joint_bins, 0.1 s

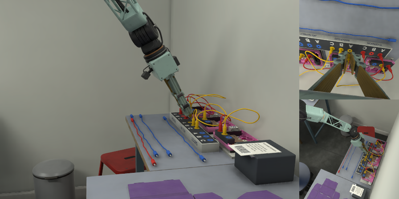R joints -34 46 89 -41 25 68, 915 477 86, 50 0 -87, 0 100 0, 10. Torso joints 36. Base. Camera 550 -660 385, 19 96 -21, 98 -19 0

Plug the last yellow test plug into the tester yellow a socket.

128 129 128 126 127 130 0 128 128 128 128
